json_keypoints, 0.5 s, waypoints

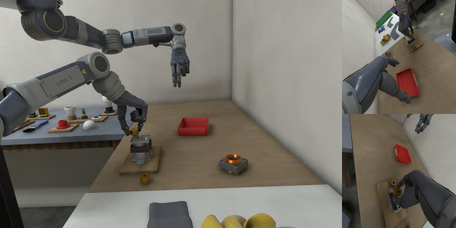R 358 212 99, -1 0 -100, 48 88 -1, 15, tips 16 25 125, 17 67 125, 7 44 65, -10 41 58, -22 41 53. L 418 525 207, 0 0 -100, -28 96 0, 96, tips 15 12 123, 24 -105 124, 6 -106 125, -10 -40 66, -21 -39 60. Base. Camera 692 -389 326, -31 91 -26, 95 30 -6
{"right": {"points": [358.4, 212.4, 219.0, 349.3, 196.5, 99.1, 366.3, 227.4, 98.9], "thumb": [16.1, 25.3, 124.6], "index": [16.6, 67.3, 125.1], "middle": [6.6, 43.9, 65.5], "ring": [-10.0, 40.6, 58.1], "little": [-22.0, 40.7, 52.7]}, "left": {"points": [418.0, 525.5, 327.2, 402.2, 581.2, 207.1, 434.1, 469.7, 207.2], "thumb": [15.0, 12.3, 123.0], "index": [23.9, -105.4, 124.3], "middle": [6.0, -106.2, 125.3], "ring": [-10.2, -40.4, 66.2], "little": [-21.3, -38.7, 60.0]}, "base": [0.0, 0.0, 0.000]}

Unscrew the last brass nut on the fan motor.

{"right": {"points": [359.2, 212.9, 218.3, 344.2, 212.7, 98.3, 373.2, 211.9, 98.2], "thumb": [14.7, 30.8, 124.6], "index": [14.9, 65.3, 125.1], "middle": [6.6, 43.8, 74.6], "ring": [-10.0, 40.3, 65.9], "little": [-21.4, 39.0, 59.4]}, "left": {"points": [418.1, 525.2, 327.0, 402.3, 581.0, 207.0, 434.2, 469.5, 207.0], "thumb": [15.0, 12.0, 123.1], "index": [23.1, -105.7, 124.2], "ring": [-10.2, -40.6, 66.1], "little": [-21.3, -39.0, 60.7]}, "base": [0.2, -0.1, -0.001]}
